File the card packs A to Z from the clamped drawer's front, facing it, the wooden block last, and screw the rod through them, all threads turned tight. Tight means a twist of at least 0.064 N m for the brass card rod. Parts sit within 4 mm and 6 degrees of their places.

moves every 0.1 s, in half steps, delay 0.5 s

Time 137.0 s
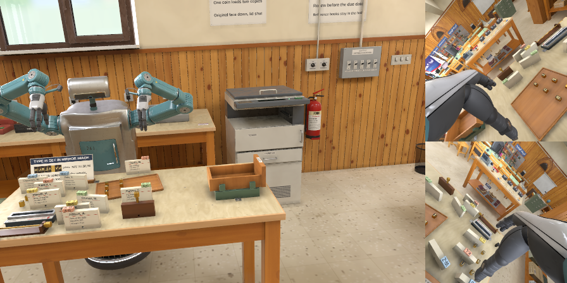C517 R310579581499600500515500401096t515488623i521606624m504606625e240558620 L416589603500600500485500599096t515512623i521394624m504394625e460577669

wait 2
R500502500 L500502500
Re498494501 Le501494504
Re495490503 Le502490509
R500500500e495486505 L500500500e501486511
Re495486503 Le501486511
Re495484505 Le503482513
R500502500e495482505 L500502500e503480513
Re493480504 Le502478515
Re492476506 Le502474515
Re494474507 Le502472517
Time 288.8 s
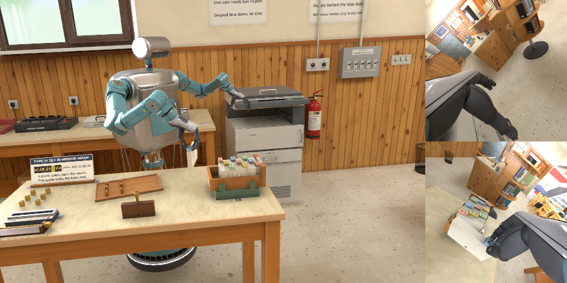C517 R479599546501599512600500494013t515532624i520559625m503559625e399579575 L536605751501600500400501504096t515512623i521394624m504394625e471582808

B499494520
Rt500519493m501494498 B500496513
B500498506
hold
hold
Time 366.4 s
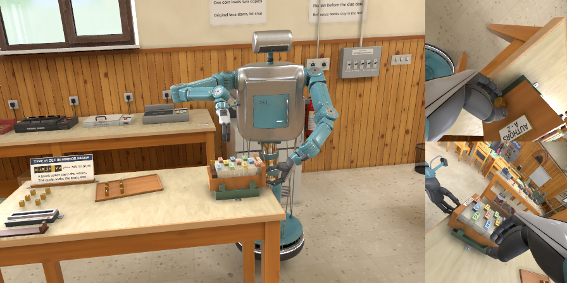C517 R513610601502600500496500400018t515530624i521563626m504563625e454564671 L554645571400500491501400492029t515475624i523431625m507431625e639597632

Lt500498499i500501499m500502499
L498500499t501486496i499506498m499506497
Lt502475492i498510496m499510495
Lt503472490i498513496m499512494
Li498512495
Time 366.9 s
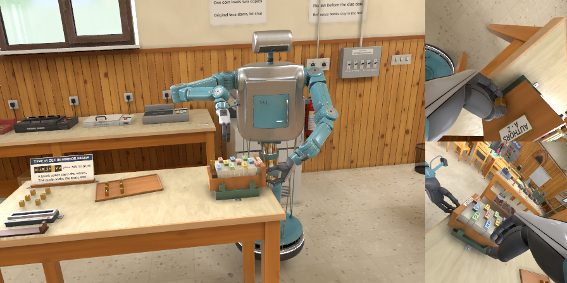C517 R513610601502600500496500400018t515530624i521563626m504563625e454564671 L554645571400500491501400492017t515471624i524439626m507439626e639597632

Li498514495m500514494
hold
Lt503473489
hold
L501500498490500497500e511496499
L501502498468500496500e531506506
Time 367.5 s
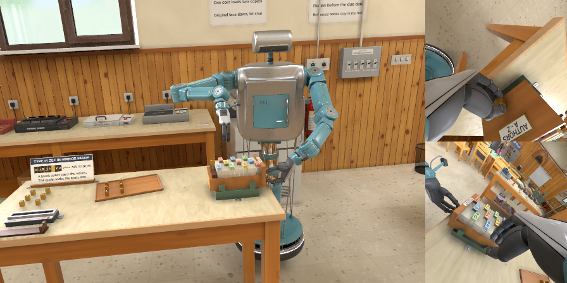C517 R513610601502600500496500400018t515530624i521563626m504563625e454564671 L554645571400500491501400492013t515468624i524440625m506440625e639597632

L501502498446500494500
L501502498435500495500
L501502498433500495500
L501500498435498495500
L501500498436498493500
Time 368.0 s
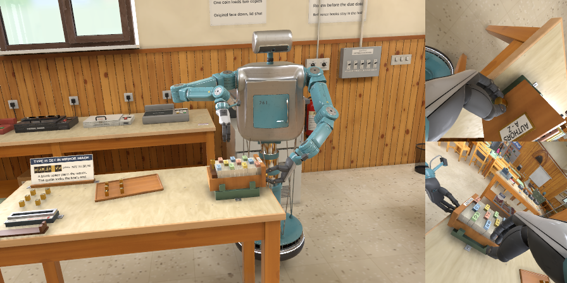C517 R513610601502600500496500400018t515530624i521563626m504563625e454564671 L554645571400500491499400502013t515468624i524441625m508440625e642597633

L501500498436500493500
L501500498433500495500
L501500498433500495500
L501498498435500495500
L501498498436500493500
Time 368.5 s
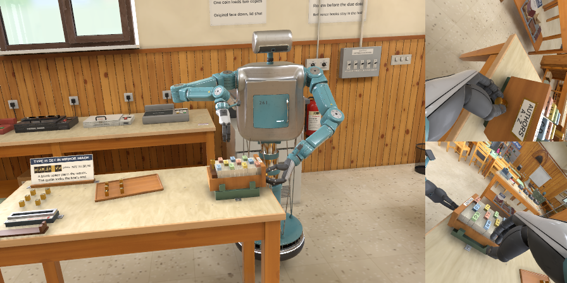C517 R513610601502600500496500400018t515530624i521563626m504563625e454564671 L554645571400500491495414551013t515469624i524441625m508440625e649601636

L501496498441500495500
L501496498457500497500
L501494498471500499500
L500500500506500502500t495473489m499510494
hold
